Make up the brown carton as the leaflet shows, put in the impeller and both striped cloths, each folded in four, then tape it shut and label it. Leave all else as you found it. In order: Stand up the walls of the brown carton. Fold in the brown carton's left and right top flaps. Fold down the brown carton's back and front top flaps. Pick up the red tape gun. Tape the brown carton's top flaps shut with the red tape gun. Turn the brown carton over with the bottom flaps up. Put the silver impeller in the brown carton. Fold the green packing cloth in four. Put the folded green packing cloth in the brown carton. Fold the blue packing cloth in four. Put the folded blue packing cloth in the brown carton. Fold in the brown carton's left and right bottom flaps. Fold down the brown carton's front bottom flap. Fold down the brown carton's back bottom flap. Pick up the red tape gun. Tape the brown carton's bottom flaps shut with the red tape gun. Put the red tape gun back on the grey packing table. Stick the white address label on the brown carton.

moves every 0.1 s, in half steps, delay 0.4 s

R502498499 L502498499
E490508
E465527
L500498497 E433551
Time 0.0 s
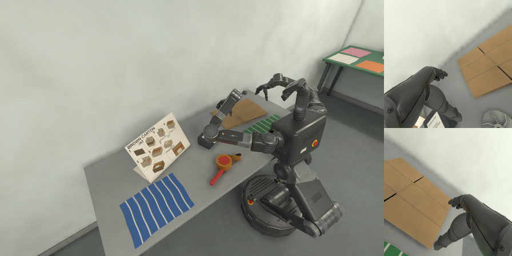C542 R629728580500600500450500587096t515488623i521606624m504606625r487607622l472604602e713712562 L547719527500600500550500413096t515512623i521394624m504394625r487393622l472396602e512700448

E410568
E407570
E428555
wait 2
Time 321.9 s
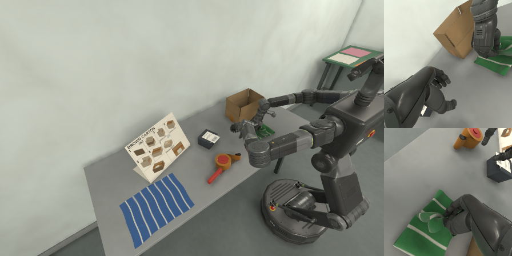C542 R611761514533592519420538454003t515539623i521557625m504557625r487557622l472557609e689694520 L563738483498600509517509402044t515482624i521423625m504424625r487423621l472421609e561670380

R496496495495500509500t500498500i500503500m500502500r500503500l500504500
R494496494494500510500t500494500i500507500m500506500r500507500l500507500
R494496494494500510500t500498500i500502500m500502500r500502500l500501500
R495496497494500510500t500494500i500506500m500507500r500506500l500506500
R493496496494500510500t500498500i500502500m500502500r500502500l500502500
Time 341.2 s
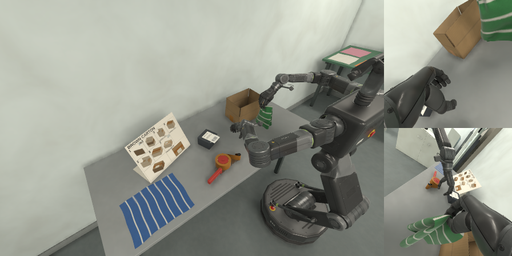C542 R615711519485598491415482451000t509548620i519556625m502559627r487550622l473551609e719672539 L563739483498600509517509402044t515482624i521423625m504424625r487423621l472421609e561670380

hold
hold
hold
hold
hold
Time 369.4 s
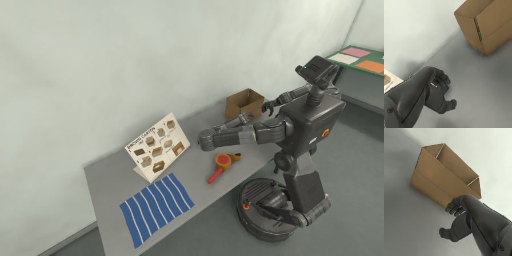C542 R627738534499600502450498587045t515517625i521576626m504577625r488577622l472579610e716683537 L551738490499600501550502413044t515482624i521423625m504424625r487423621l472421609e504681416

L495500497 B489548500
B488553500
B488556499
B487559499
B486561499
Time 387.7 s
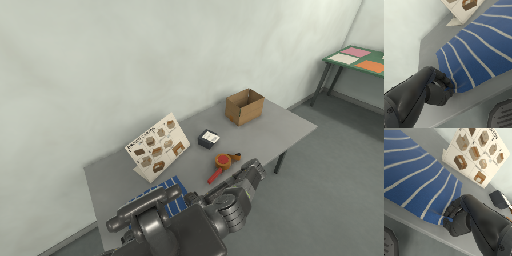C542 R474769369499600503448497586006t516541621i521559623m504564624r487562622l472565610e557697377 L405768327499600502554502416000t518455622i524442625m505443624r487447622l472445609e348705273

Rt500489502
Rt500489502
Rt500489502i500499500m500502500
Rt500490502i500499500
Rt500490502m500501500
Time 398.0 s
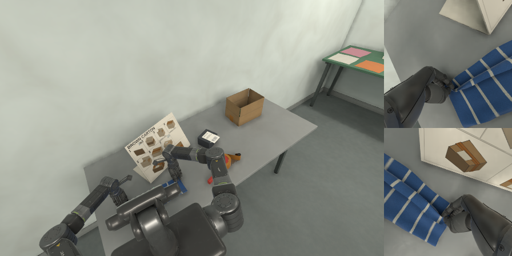C542 R452764411533572439465570563000t517547621i523556626m504553625r487549622l473550610e513691392 L378765376527585455544447427000t515448620i525444626m504446625r487451622l473449609e355692305

R500496500504500502500t500508497i497489495m500497498r500504500l500504500 L500496500504500502500t502497499i495510496m500503499r500497500l500496500e497492501
R500494500505500503500t498490502i498501498m500506500r500511500l501507499 Lt501515504i496499499m500495501r500493500l499490500
R501496498507500504500t498490503i498500499m500502500r500506500l499507500 L498494499505500503500i497500500m500498501r500495500l500495500
R500494500507500504500t499484503i499503499m500507501r500508500l500506500 L498496499505500503500t502522505i498496499m500493500r500492500l500494500
R500494500505500503500t500492502i500502501m500503501r500502500l500505500 L498496499505500503500t502515503i498498499m500497500r500497500
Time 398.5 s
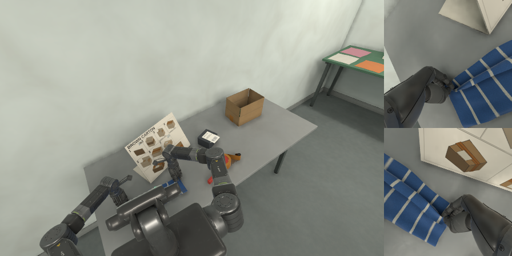C542 R452764411533572439465569563000t517547621i523556626m504553625r487549622l473550610e513690392 L378765376527585455544447427000t515448620i525444626m504446624r487450622l473449609e355692305

R499492502510500503500t500492500i500506500m500507500r500507500l500507500 L499496502507500504500t500509501i499494499m500491500r500493500l500493500
R499490502512500507500t500500499i500501500m500501500r500501500l500503500 L499496502509500505500t500499500i499497500m501495500r500497500l500497500
R498488504516500509500t500496500i500505500m500505500r500506500l500506500 L499496502512500507500t499502500i500492500m501490500r500493500l500494500
R498488504516500509500t500499500i500501500m500501500r500501500l500502500 L499496502512500507500t500500499i500495500m500495500r500498500l500498500
R498488504516500509500t500493500i500506500m500506500r500507500l500507500 L499496502512500507500t500506499i500491499m500491499r500493500l500493500
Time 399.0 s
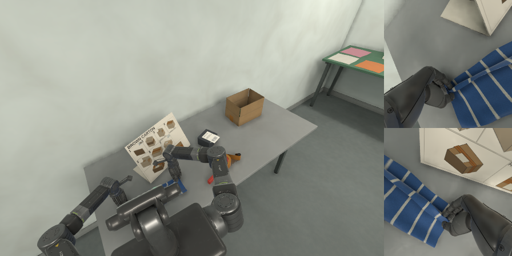C542 R451764412531576443463565566011t515533625i521560625m504560625r487560622l473560609e515689392 L378765376525587458545451425013t515468625i521440625m504440625r487441621l473439609e354691304

R498488504516500509500t500499500i500501500m500501500r500501500l500501500 L498496504512500507500t500502500i500496500m500496500r500498500l500498500
R498488504516500509500t500495500i500506500m500505500r500505500l500505500 L496498503511500509500t500506500i500492500m500493500r500494500l500494500
R496488503516500509500t500495500i500505500m500505500r500505500l500505500 L499498502512500507500
R497490501512500507500 L499498502509500505500t500504500m500497500
L500498500505500503500i500499500m500501500
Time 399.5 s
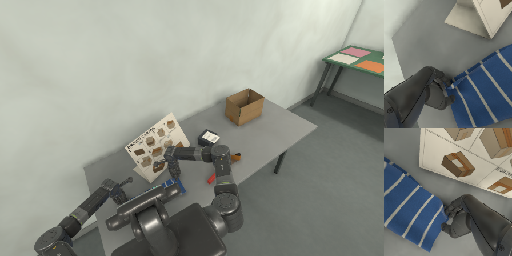C542 R451762413527584453459554573020t515529624i521564625m504565625r487565622l472567609e520688393 L377765377521592466547460421026t515471624i520431625m504430625r487434622l472432609e352691302

Li501501500
L501498498i501502501m500503500
Li500503501m500503500
R501498498 Lm500503500
Li500503500m500503500
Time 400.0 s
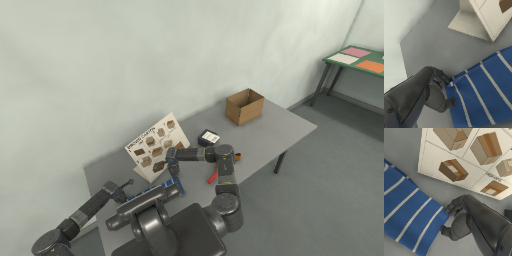C542 R450760415521590462456544579033t515523624i521571625m504571625r487572622l472574609e525687393 L376765379516595473549469418039t515477624i520424625m504423625r487429622l472426609e351691300

L502496496
Li500502500
hold
hold
hold
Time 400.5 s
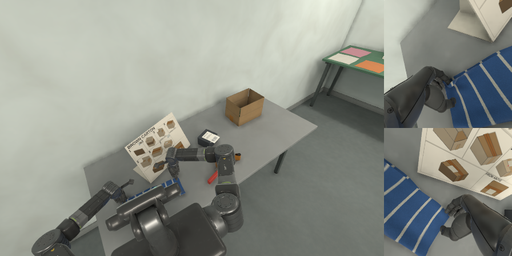C542 R450760415521590462456544579034t515522624i521571625m504571625r487572622l472574609e525687393 L376765379516595474549469418035t515478624i521427626m504428625r487429622l472426609e351691300

R500488496508492507500t500499500i500501500m500501500r500501500l500501500 L501500494512500507500
R501480494517482511500t500498500i500502500m500502500r500502500l500502500 L502502492525500516500
R503474490522476514500 L505504487532500520500m500500501
R503476490520476513500i500502500 L506500489533500518500
R505482491517478511500i500501500m500501500l500501500 L505504491528500515500i499501499e493512476
R505488491512478511500t500499500 L503504495523500513500
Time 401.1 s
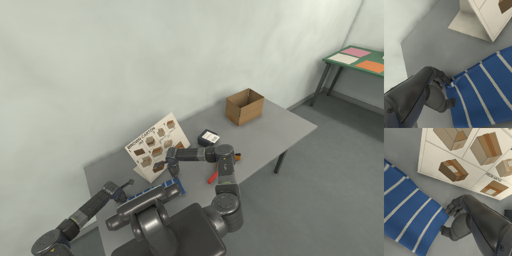C542 R450760415521591463455542579034t515522624i521571625m504571625r487572622l472574609e525687392 L376764379515596476549471418034t515478624i521429626m504429625r487429622l472426609e350691299

R505494491510476510500 L502506496518500512500
R505494491510476510500i500501500m500501500r500501500l500501500e528492495 L503504495518500510500i500499500
R506494489510476510500 L504504493518500510500m500500499
R506494489509476509500 L504504493518500510500t500503500i500496500m500497499r500497500l500497500
R506496489507474508500 L501502498514500508500i500495500
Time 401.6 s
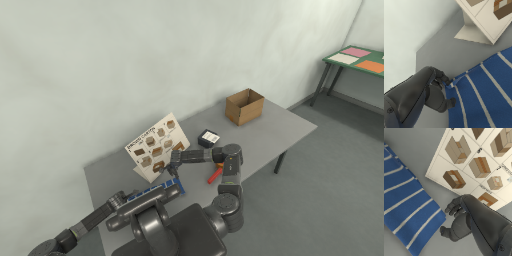C542 R450755414516597481436525573038t515520624i521574625m504574625r487574622l472576609e534685391 L377766377500600500551500414033t515478624i521430625m504429626r487429622l472426609e348694292

R504498489505472507500t501499500 L499498502i501495501m500496500r500497500l500497500
R506500489503470506500 L496498503504500502500t500505500i501494501m500495500r500497500l500497500
R506502489502470508500t500499500r500501500l500501500 L495498504504500502500t501505500i500496500r500497500l500497500
R506502489502470508500 L498498504504500502500t501507500i500497500m500496500r500496500l500496500
R504502489503472506500t500499500i500501500m500501500 L498498504504500502500i500499500m500498500
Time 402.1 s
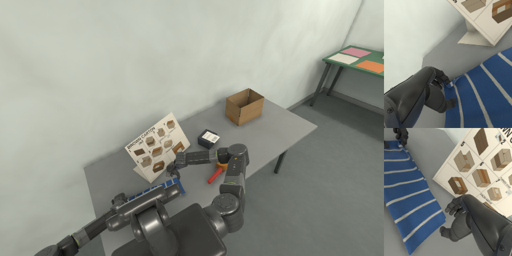C542 R451755412511599492421514560039t514520624i521575626m504575626r487575622l472577609e541684390 L377767377492599514551516415037t515479624i521427625m504427625r487426622l472424609e349699288

R504502489503472506500 L499498502504500502500t500507500i500497500m500497500r500495500l500495500
R505502487503472506500 L496498503504500502500i500498500l500497500
R506502489503474506500 L496498503504500502500t501509500i500496500m500495500r500495500l501496500
R503500490502476505500 L498498504t501507500i500498500m500498500r500498500
R502502492500478504500 L499498502t501509500i500495500m500495500r500495500l500496500
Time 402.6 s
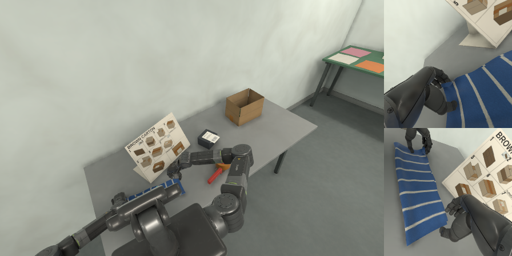C542 R452755410507600497408507538041t515519624i521575626m504575626r487576622l472578609e545683388 L376766379491598516550519416050t515486624i521421625m504421625r487421622l472419610e349699288

R501502494499478502500 L498498504502500501500t500506500i500497500m500497500r500497500
R503502495499478502500 L496498503t501508499i500494500m500494500r500494500l500497499
R502500492501478503500e499494502 L496498503t500506499i500496500m500496500r500496500l500497499
R502500492501478503500 L496498503502500501500t500508499i500495500m500495500r500495500l500495498
R502502492501480503500 L498498504504500502500t500506500
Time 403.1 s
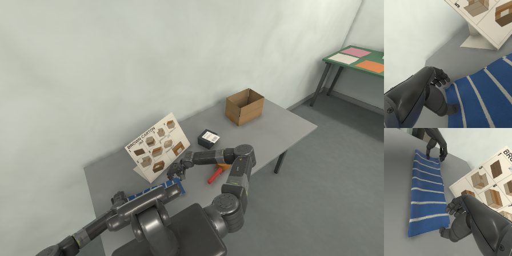C542 R453756408502600500402502518042t515519624i521575626m504576626r487576622l472578609e547683387 L375766380490598518550521416063t515494624i521416625m504416625r487415622l473413610e349699288

R502504492499478502500 L498498504t500507500i500495500m500495500r500495500l500494498
R502502492499478502500 L498498504
R503502495501478503500 L496498503502500501500t501505500i500495500m500495500r500495500l499494497
R501502494501478503500 L496498503
R504504493499474502500
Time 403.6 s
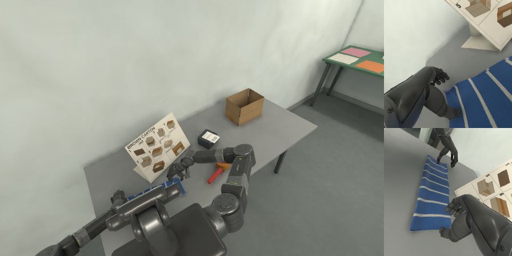C542 R453757407500600500400500499042t515519624i521575626m504576626r487576622l472578609e547683388 L374765381489597520550523416079t515503624i521409626m504409625r487408622l473409608e349699289

R502504492499468502500 L501498498502500501500t500499500
R502506492500464504500 L501498498
R500508491500466504500 Lt500498500
R502508496499478502500 L500490500t500497500
R501506498 L501480498t500496500
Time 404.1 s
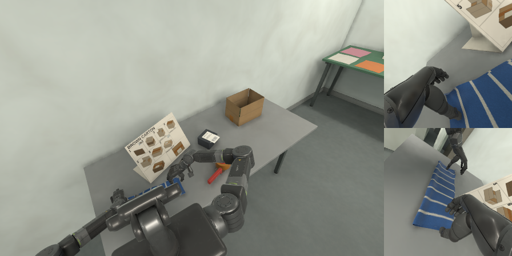C542 R454759406498600500402498480042t515519624i521575626m504576626r487576622l472578609e546685387 L374765382488597520550524417091t515509624i521402626m504403625r487402622l473405607e349699289

R501504498 L499472497e492482502
R499504497 L499470497
R501504498 L498470499
R501504498 L501474498t500500501
R501502498 L500482500
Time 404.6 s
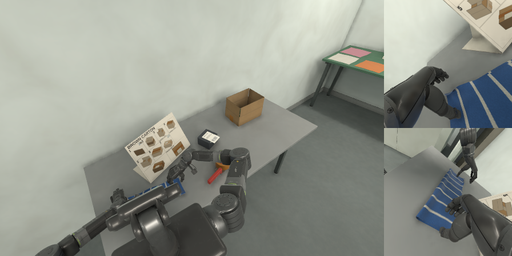C542 R454761405496600498409496459042t515519624i521575626m504576626r487576622l472578609e543689388 L374764382488597521550524417088t515505624i521402626m504403625r487402622l473405607e349699289

hold
L499496497
hold
hold
R497502496 L488484480498506499500t500497500i500504500m500504500r500504500l500499500
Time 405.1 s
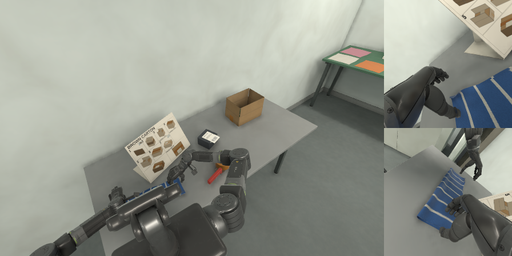C542 R454762405497600498409496459042t515519624i521575626m504576626r487576622l472578609e543689387 L374758382488597521550524417087t515504625i521402626m504403625r487402622l473405607e347696289

R496506495500498500500 L476468461495512497500m500505500r500505500l500502501
R494508494 L464458448495514497500t500497499i500504499m500505500
R494508494 L465456447495516497500t500495499i500504499m500505500r500505500l500504502
R496510495502498501500 L467458448493516496500t500496500i500505500m500505500r500505500l500504501
R496510495 L466458449493516496500t500494500i500507500m500505500r500505500l500504501e475448438
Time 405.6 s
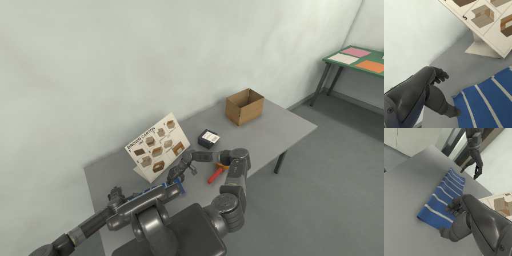C542 R454763405497600498409496459042t515518624i521575626m504576626r487576622l472578609e542690387 L373756380488597520548523415082t515502625i521405626m504405625r487404622l473405607e347695288

R497508496499498502500 L465468447495514497500t500494500m500505500r500505500l500503501
R499506497 L462476445496514500500i500505500m500505500r500505500l500504500
R501506498 L464484441494514499500t500495500
R501504498 L461482442496514498500t500493500i500505500r500504500l500504500
R501506498 L461482442496514498500t500498500i500503500m500502500r500502500l500501500
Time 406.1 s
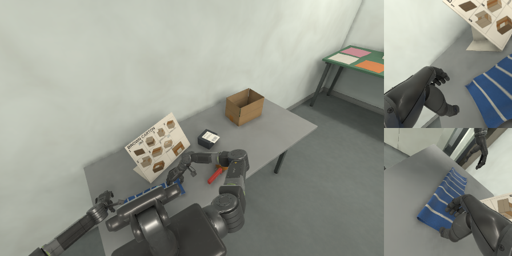C542 R453765404496600499409496458042t515519624i521575626m504576626r487576622l472578609e541691387 L364746368493598517537518409067t515495624i521414625m504413625r487412622l473411609e339684272

R501506498 L464482441496514498500t500496500i500503500r500504500l500503500
R503506499 L464482441496516500500t501486499i500508500m500505500
R502504501 L463482443496514498500t500496500i500503500r500504500l500504500
R503506499 L461484442495514497500t500499500i500501500m500501500
R501506498e496496503 L464484446495514497500m500502500
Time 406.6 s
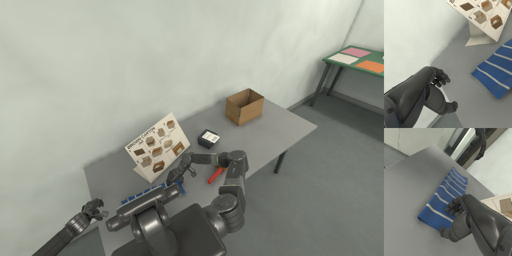C542 R452767404496600498410495458042t515519624i521575626m504576626r487576622l472578609e540693387 L355742354496599514526515405054t515488624i521419625m504417625r487418622l473416609e337676255

L476488464t499502500
R501506498500500500500t500500501
hold
hold
L502498501
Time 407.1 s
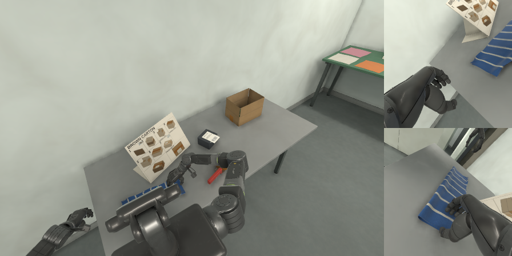C542 R452768404496600498409496458042t515518624i521575626m504576626r487576622l472578609e540693387 L346738340499599511515511402045t515483624i521423625m504422625r487422622l473421609e339670239

Rt500503500i500498500m500499500r500496500l500496500
R501508498t500508498i500496499m500497499r500494500l500494500
Rt500502500i500499500m500499500r500496500l500496500
R497506496t501511498i500495499m500497499r500497500l500497500
R497506496t500500501i500499500m500498500r501500500l501500500
R497506496498500504500t500504500i500498500r500497500l500498500
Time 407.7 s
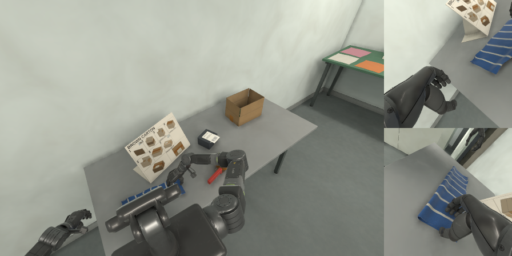C542 R452768404496600499409496458042t515518625i521575626m504575626r487575622l472577609e539692388 L346738340499599511514511402045t515483624i521423625m504423625r487422622l473421609e339669237

R497504496t501513497i500493499m500496499r500497500l500497500
R497506496t502527492i499485497m500492498r500497500l500496500
Rt502523492m500492498r500497500l500497500
R498502499499500502500t502521491i499487496m500491498r500496500l500496500
R498500499t501512495i500489497m500493499r500495500l500495500
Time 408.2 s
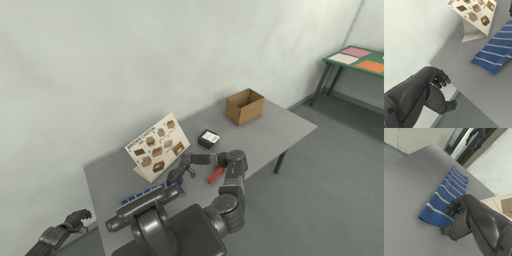C542 R452768403496600498409496458032t515524624i521571625m504572625r488570622l472572609e539692388 L346738340499599511514511402045t515483624i521423625m504423625r487422622l473421609e339669237

R499500497499500502500t501509496i500490497r500495500l500495500
R499500497499500502500t501510496i500489497m501495500r500496500l500496500
R499502497498500504500t501508497i500490497r500496500l500496500
R496502498m500496499
Rt500507498i500490497r500497500l501497500
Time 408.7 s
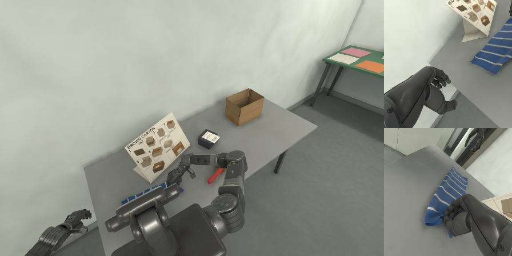C542 R451769403494600498409494458000t517546618i520560623m504561623r487564622l472565609e539693387 L346738340499599510514511402045t515483624i521423625m504423625r487422622l473421609e339669237

R499502497499500502500t500504499i499492498m500497499
Rt499502501i499494499m500498500
Rt499499501i500495499r500499500l500499500
Rt499497502i500497499m500499500r500499500l500499500
Rt499495502m500499500r500498500l500498500
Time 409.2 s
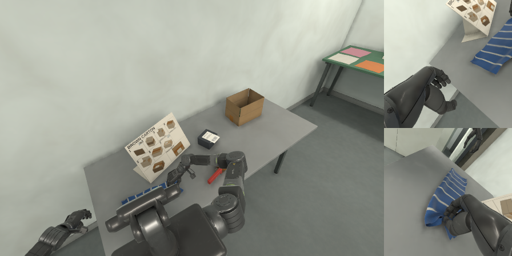C542 R450769402493600497410492458000t517546619i521559624m504559624r487558622l472560609e539694387 L346738340499599510514511402045t515483624i521423625m504423625r487422622l473421609e339669237

Rt498494503i500499500
Rt498494502m500500501
Rt498496501
R502502501t499501500i500497500m500499500r500499500
R500502500501500498500t500504499i500496499m500498499
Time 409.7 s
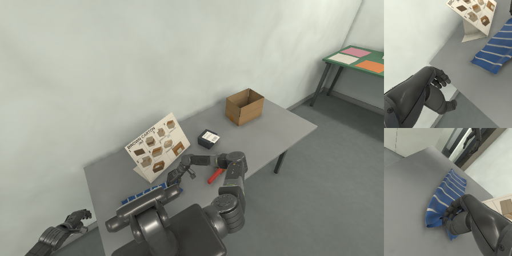C542 R450769402492600496410491458001t517543621i521558624m504559624r487556622l473557609e539694387 L346738340499599510514511402045t515483624i521423625m504423625r487422622l473421609e339669237

R498502499t501513495i499491497m500495498l500499500
R498502499501500498500t502522489i499486494m500492497r500499500
R499500497501500498500t503526487i499484493m501492497
R499500497l500499500
R499500497501500498500t503526486i499483493m501493497r500499500
Rt503526486i499482493m500492497r500498500l500498500
Ri500482492
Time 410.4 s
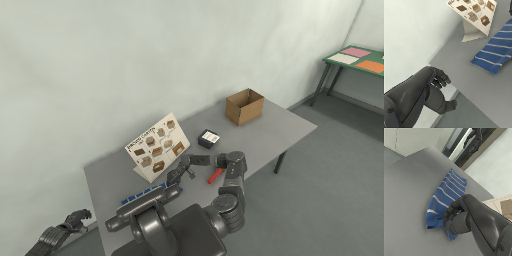C542 R449768402493600497410492458000t516542622i521556625m504556624r488554622l473556609e538694387 L346738340499599510514511402045t515483624i521423625m504423625r487422622l473421609e339669237

Rt503527486i500481492
Rm501492496l500499500
Ri499481492r500499500
R500490500501500498500t504527486i503480492
R498470499503500495500
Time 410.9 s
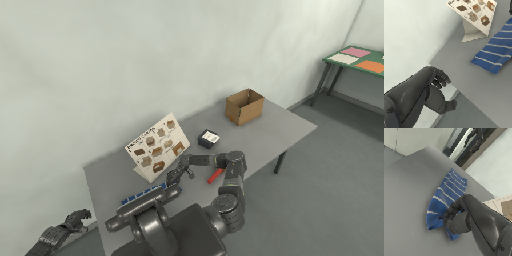C542 R449768402494600497409493458000t516543622i520557625m504555624r487551622l472554609e538694388 L346738340499599510514511402045t515483624i521423625m504423625r487422622l473421609e339669237

R491452495504500493500l500499500
R484440491505500491500m500492497r500499500
R479446488505500491500t500526485
R479456488504498493500t500527485l500499500
R479464488501500494500e479472513
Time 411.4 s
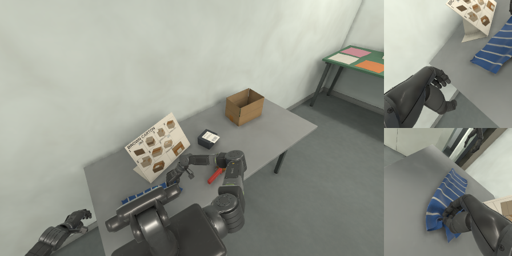C542 R448767402495600498409495458000t519545622i525556625m505553624r488550622l472553609e538692388 L346738340499599510514510402045t515483624i521423625m504423625r487422622l473421609e339669237

R479466488501500494500e480476512
R477468487503500495500e478480511
R474472486503500495500e475486509
R471472486503500495500
R470472484503500495500
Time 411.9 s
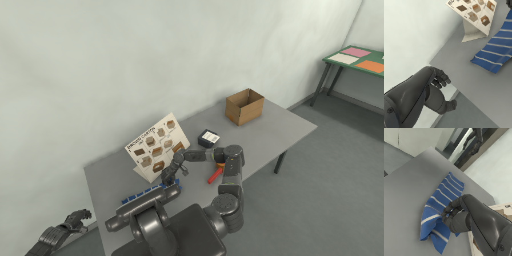C542 R444755400502600501409502458000t519545622i527555625m505552624r488549622l472551609e535685391 L346738340499599510514510402045t515483624i521423625m504423625r487422622l473421609e339669237

R479478488
R490486492501500498500
R498494499
hold
hold
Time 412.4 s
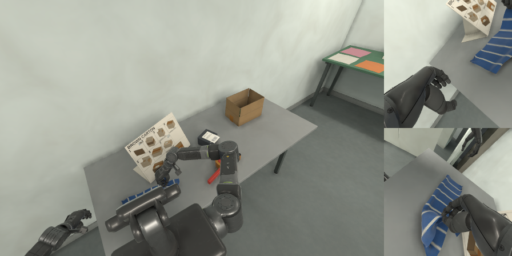C542 R437748396506600503410507458000t520546622i527555625m505552624r488549622l472551609e529681393 L345738340499599510514510402045t515483624i521423625m504423625r487422622l473421609e339669237

hold
hold
R519508503498500504500
R533520507496500507500
R544528511495500509500
R545528509495500509500
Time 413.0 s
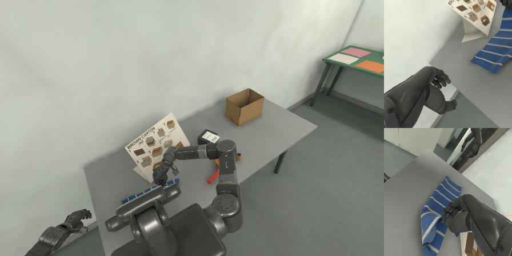C542 R436747396507600504410508458000t520546622i527555625m505552624r488549622l472551609e527680394 L346738340499599510514510402045t515483624i521423625m504423625r487422622l473421609e339669237

R543530510498500508500
R538534510498500508500r500499500
R538538510496500507500
R535538510496500507500
R528536511e515516490
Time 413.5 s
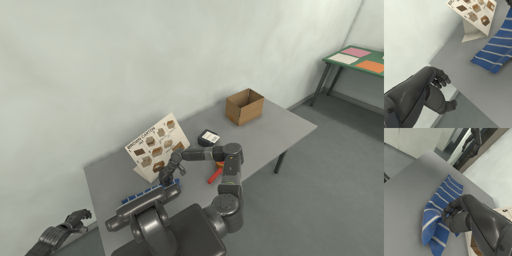C542 R443752398502600501409502458000t520546622i527555625m505552624r488549622l472551609e534684392 L346738340499599510514510402045t515483624i521423625m504423625r487422622l473421609e339669237

R518534512498500504500e503512495
R512534511
R510534510499500502500
R506522506
hold
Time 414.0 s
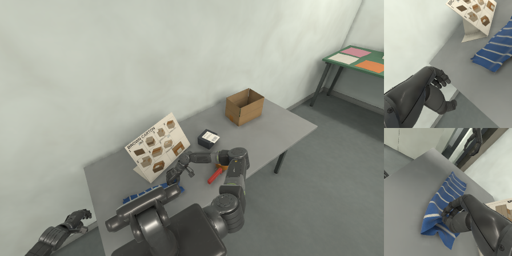C542 R451761400497600499409496458000t520546622i527555625m505552624r488549622l472551609e541689388 L346738340499599510514511402045t515483624i521423625m504423625r487422622l473421609e339669237

R502498501
hold
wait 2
R493498505
R486496508
R488496509t499519491i493486494m500496498r500503500l500502500
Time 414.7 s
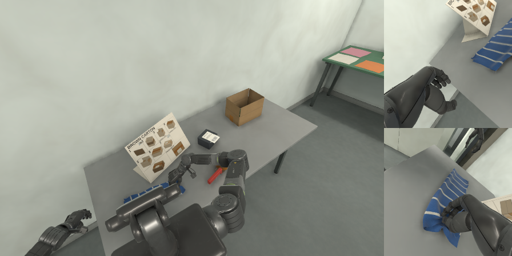C542 R452767402496600498409495458000t520546622i527555625m505552624r488549622l472551609e540691387 L346738340499599510514510402045t515483624i521423625m504423625r487422622l473421609e339669237

Rt497503499i494494498m499502500r500507500l500505500
Rt496492502i497500500m499505501r500507500l500509500
Rt497490502i498501499m500506501r500507500l501506500
Rt498490502m500504501l500504500
Rm500503500r500503500l500502500
Rt500496500i500504500m500503500r500504500l500504500
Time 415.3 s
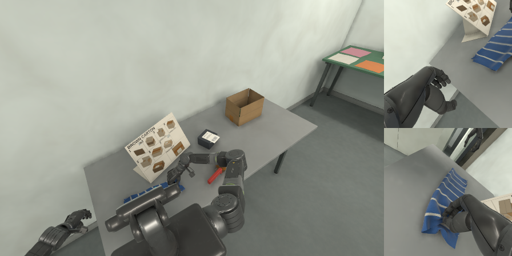C542 R450766404496600498409495458000t518545622i523557626m504552624r488552622l472553609e538692388 L346738340499599510514510402045t515483624i521423625m504423625r487422622l473421609e339669237

R503496499
hold
Rt500498500i500503500m500503500r500502500l500503500
Rt500497500i500503500m500504500r500503500l500504500
Rt500497500r500503500
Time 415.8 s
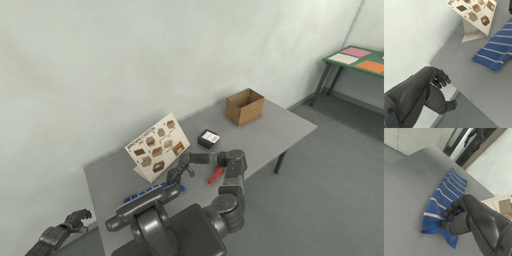C542 R450766404496600498409495458010t515534625i521558625m504559625r488559622l472561609e538692388 L346738340499599510514510402045t515483624i521423625m504423625r487422622l473421609e339669237

hold
Rt500497500i500503500m500502500r500503500l500502500
R503496499t500496500i500504500m500503500r500504500l500503500
R504494500t500497500r500503500
R504492500t500495500i500505500m500505500r500505500l500505500
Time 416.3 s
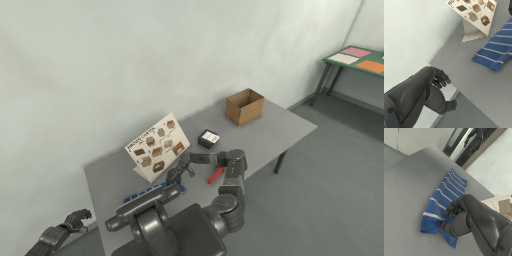C542 R450766404496600498409495458019t515530624i521564625m504564625r487564622l473567609e539692388 L346738340499599510514510402045t515483624i521423625m504423625r487422622l473421609e339669237

R504494502t501497500i500502500m500503500r500502500l500503500
R504494502t501493500i500506500m500507500r500506500l500507500
R504494500501500498500t500497500i500502500m500502500r500502500l500502500
R504492500t500493500i500507500m500507500r500507500l500507500
R504494500t500498500i500503500m500502500r500502500l500502500
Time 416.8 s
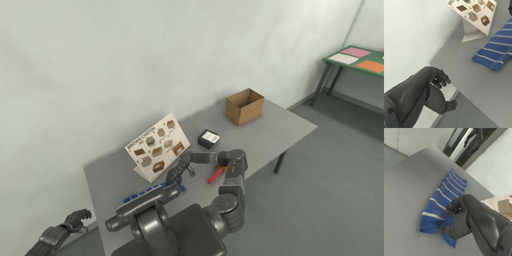C542 R451765404496600498409495458029t514525624i521569625m504569625r487570622l472572609e539691388 L346738340499599510514510402045t515483624i521423625m504423625r487422622l473421609e339669237

R504494502t500493500i500507500m500507500r500507500l500507500
R504494500t500494500i500506500m500505500r500506500l500505500
hold
Rm500502500
hold
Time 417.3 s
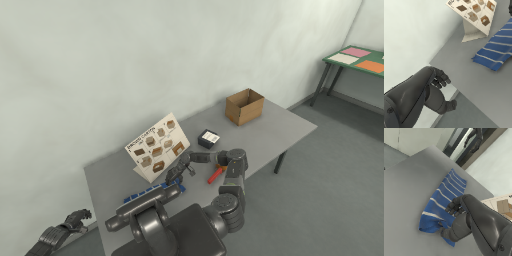C542 R451764404497600498409496458043t515518624i521576625m504576625r487576622l472578610e539690388 L346738340499599510514510402045t515483624i521423625m504423625r487422622l473421609e339669237

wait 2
R504502502t500503500i500499500m500499500r500498500l500499500
R507506504t501510499i500496500m500498499r500496500l500497500
R510508503500498500500t500503500m500496500
R510508503499498502500t500509499i500495500m500497500r500496500l500496499
R508508502t499500500i500499500m500499500l500500499
R508508502499498502500t500503500i500498500m500499500l500499500
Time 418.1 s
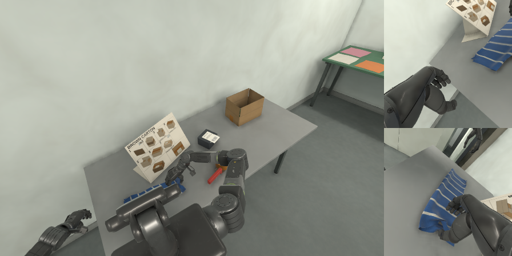C542 R452764404496600498409496458053t515513624i521581625m504581625r487582622l472583610e540690388 L346738340499599510514510402045t515483624i521423625m504423625r487422622l473421609e339669237

R506510501t501512498i500492499m500495499l500499500
R504510500t500501500i500499500m500499500
R501510498t500495501m500499501
R500510500t499493502i500502501m500499501r500498500l500498500
hold
